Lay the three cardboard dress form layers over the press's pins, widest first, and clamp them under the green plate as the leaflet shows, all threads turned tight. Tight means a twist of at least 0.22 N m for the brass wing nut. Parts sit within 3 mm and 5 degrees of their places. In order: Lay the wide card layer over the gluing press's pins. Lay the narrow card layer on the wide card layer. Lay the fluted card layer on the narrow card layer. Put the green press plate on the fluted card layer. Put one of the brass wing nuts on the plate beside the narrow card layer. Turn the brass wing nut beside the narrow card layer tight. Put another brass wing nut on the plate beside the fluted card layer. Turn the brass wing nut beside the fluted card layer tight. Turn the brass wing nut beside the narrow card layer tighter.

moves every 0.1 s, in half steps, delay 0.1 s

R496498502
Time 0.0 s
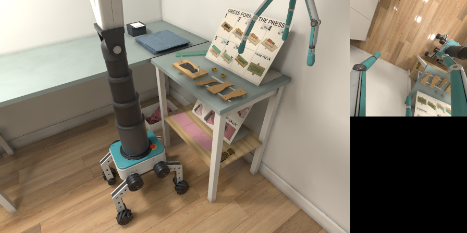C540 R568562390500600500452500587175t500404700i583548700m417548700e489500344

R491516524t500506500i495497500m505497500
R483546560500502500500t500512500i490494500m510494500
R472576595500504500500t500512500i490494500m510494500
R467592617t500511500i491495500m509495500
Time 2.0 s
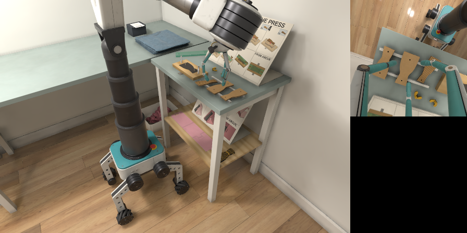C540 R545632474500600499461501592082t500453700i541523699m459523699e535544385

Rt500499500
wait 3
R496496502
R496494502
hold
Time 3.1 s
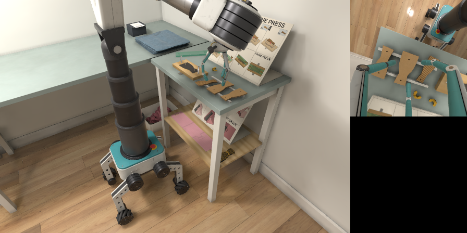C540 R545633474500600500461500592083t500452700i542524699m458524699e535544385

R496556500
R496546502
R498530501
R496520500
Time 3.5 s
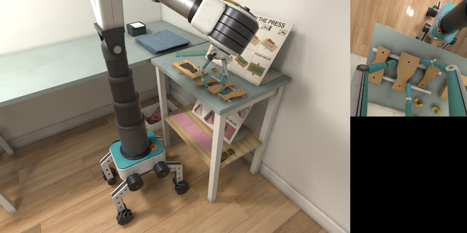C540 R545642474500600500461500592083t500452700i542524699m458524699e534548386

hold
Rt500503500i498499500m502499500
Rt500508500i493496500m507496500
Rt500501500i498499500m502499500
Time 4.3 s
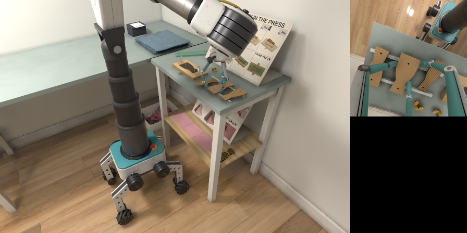C540 R545643474500600500461500592067t500458699i534522699m468520699e534548386

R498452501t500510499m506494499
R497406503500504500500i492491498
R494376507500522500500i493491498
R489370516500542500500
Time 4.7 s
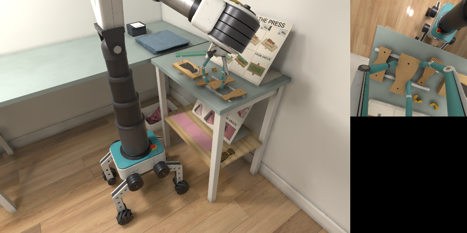C540 R545628475500600500468500595066t500458699i533521699m468520699e535544385

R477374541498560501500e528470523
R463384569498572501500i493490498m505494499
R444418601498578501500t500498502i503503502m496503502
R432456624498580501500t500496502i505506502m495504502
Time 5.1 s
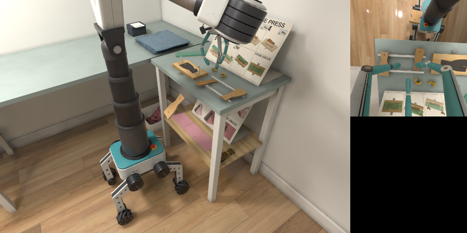C540 R540612484500600500503500600050t500467698i527513698m472515698e540542393

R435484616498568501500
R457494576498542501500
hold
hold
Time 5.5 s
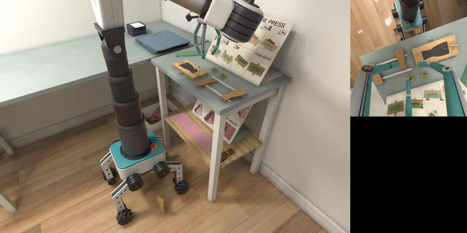C540 R532610499500600499532501595060t500464700i532518699m468518700e544549410

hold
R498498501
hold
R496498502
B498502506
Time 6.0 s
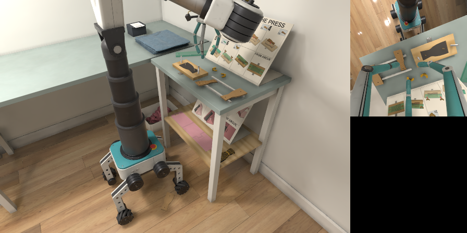C540 R532610499499600499532501595060t500464700i532518699m468518700e544549410

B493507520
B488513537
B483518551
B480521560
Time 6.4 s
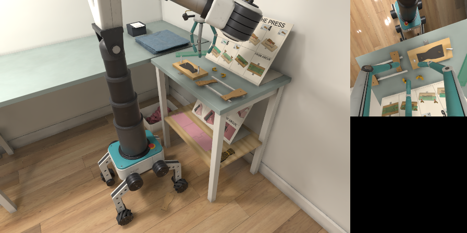C540 R523610510499600499522501598060t500464700i532518699m468518700e544549424

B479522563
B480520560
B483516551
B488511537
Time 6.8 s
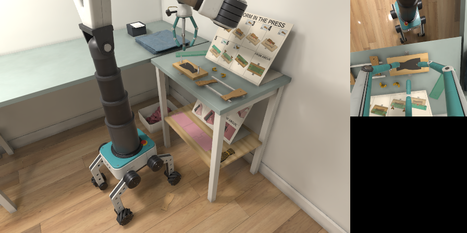C540 R502610531500600499504501600060t500464700i532518699m468518700e539549448

B494506519
B494501505
B486499500
B473500500
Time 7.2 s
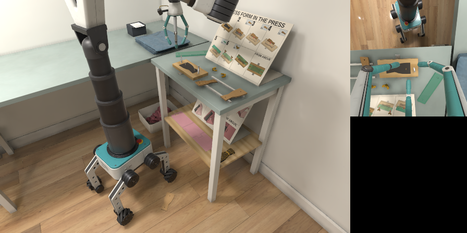C540 R497611531500600499501501600060t500464700i532518699m468518700e537548449

B461501500
B451501500
B444501500
B439500500
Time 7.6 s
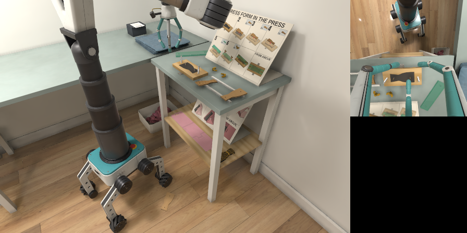C540 R485610518500600499501501600060t500464700i532518699m468518700e523549435

B438500501
B441500501
B447500500
B456499500
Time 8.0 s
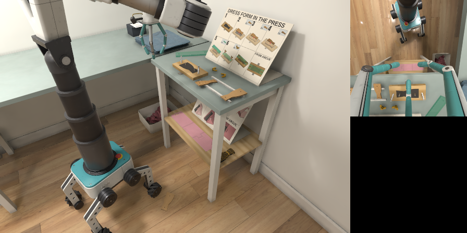C540 R467610499500600499501501600060t500464700i532518699m468518700e505549417

B467500500
B479500500
hold
hold
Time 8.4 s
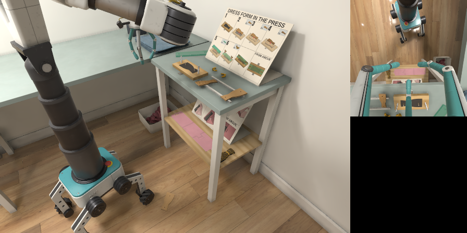C540 R458610490500600499501501600060t500464700i532518699m468518700e498549409

hold
hold
hold
hold
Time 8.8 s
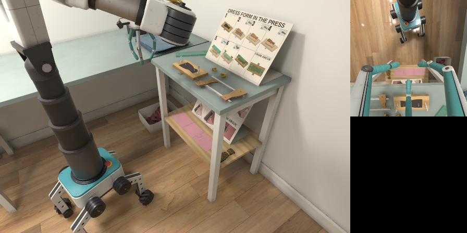C540 R459610490500600499501501600060t500464700i532518699m468518700e499549409

hold
hold
R496502500
R496508500e499514494
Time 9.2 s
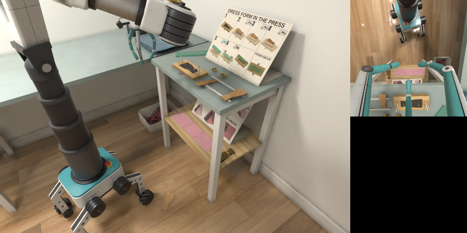C540 R459610490500600499501501600060t500464700i532518699m468518700e499549410

R497516499e499526494
R498524501e499536494
R498532501e499542494
R498540501e498548495
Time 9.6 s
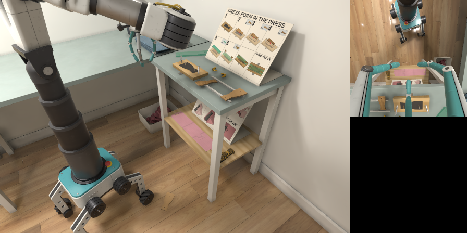C540 R459615490500600499501501600060t500464700i532518699m468518700e498554410

R497548499e498556495
R497556499e498562495
R496564500e498566495
R496562500e499564494
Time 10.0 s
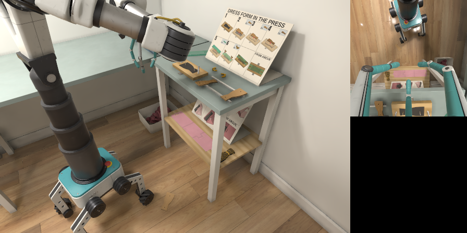C540 R459625490500600499501501600060t500464700i532518699m468518700e498564409

R496558500e500562496
R498554501e503560497
R498554501e503562497
R498554501e503562497
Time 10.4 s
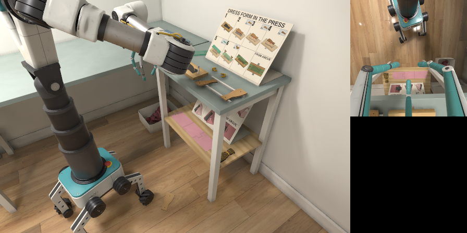C540 R458635490500600499501501600060t500464700i532518699m468518700e498575410

R497554499e503562497
R497556499e503562497
R497554499e504562498
R497554499498500501500e504562498
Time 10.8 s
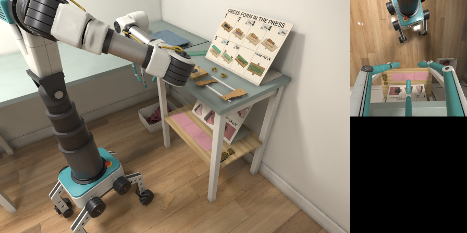C540 R459645490500600499501501600060t500464700i532518699m468518700e498586410

R496552500e504560500
R496550500e506558499
R496550500e506558499
R498550501e506558499
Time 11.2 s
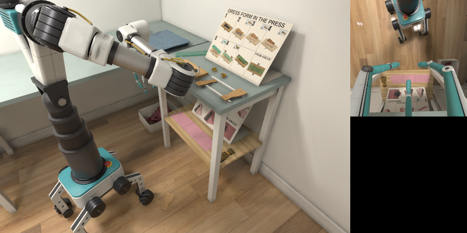C540 R458653490499600498500502600060t500464700i532518699m468518700e499596411

R498550501e506558499
R498546501e508556499
R497546499e508558499
R497546499e509558500
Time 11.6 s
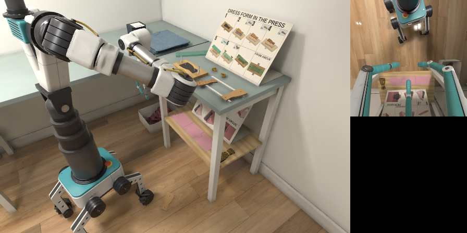C540 R458661490499600498500502600060t500464700i532518699m468518700e500606412

R497552499e509562500
R497556499498500501500e507564501
R497558499e507564501
R495562498497500503500e507564501
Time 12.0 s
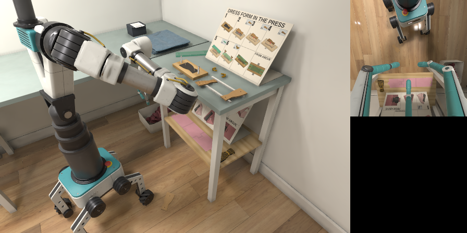C540 R458671490499600498500502600060t500464700i532518699m468518700e501617412

R495566498495500504500e507566501
R494574496493500505500e507568501
R493574494493500505500e507568501
R490578493492500506500e506570499
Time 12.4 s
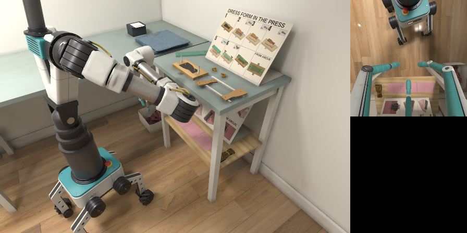C540 R457684489495600494500506600060t500464700i532518699m468518700e502628414

R490576493492500508500e506568499
R490578493492500508500e506570499
R492578492492500508500e506572499
R491582491492500508500e504574500
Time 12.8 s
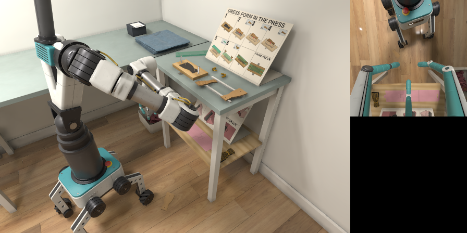C540 R456696488491599490500510600060t500464700i532518699m468518700e503641414

R489582490492500508500e504574500
R486582489492500508500e505574502
R486582489490500507500e505576502
R488580488490500507500e505574502
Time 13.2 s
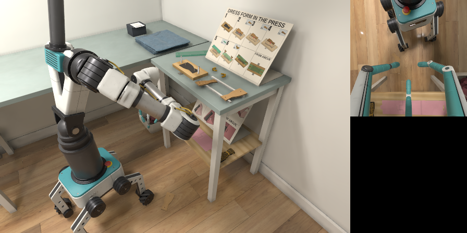C540 R454711485487598485499515599060t500464700i532518699m468518700e504653415

R488580488491500509500e504572500
R485578487491500509500e504572500
R485574487491500509500e504570500
R486564489492500508500e505568502
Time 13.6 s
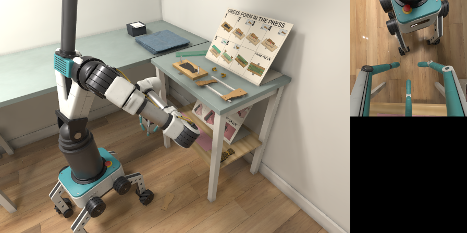C540 R452724483482596480499520598060t500464700i532518699m468518700e504666416

R489552490493500505500e507558501
R490538491495500504500e504544500
R493526494e504528498
hold
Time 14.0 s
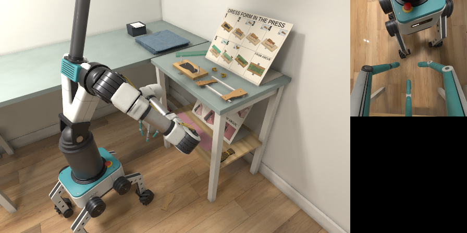C540 R450731481479595477498523597060t500464700i532518699m468518700e505675416

hold
hold
hold
R505524481503482503500t500505500i496498500m505497500e516474482
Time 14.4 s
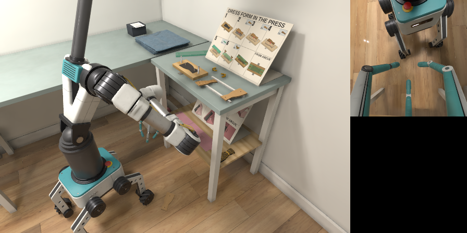C540 R450732481479595477497523597060t500464700i532518699m468518700e505675416

R513548459508460508500e522462460
R526582434512434512500i496498500e516454432
R531606416515416515500t500504499i496498499m504498499e501462414
R536624408516408517500t500501500i499499500m501500500e491470410
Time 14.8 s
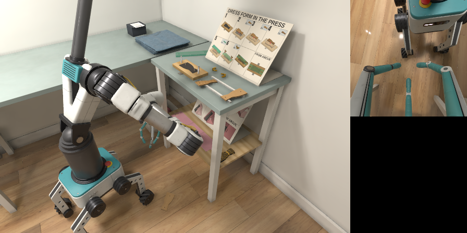C540 R454747470481595476460515590048t500470699i526516699m474515699e507669407

R537632405516404517500
R536636408516406517500m499501500
R533638411516410517500
R531640416515414515500
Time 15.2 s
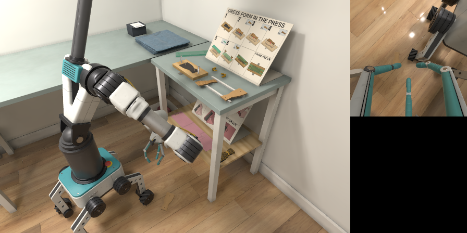C540 R460767457484595475422503563049t500469700i527516699m474516699e505666396

R529642422513418514500
R527646427510424513500
R525650432509430511500
R523652438509438511500e480538520
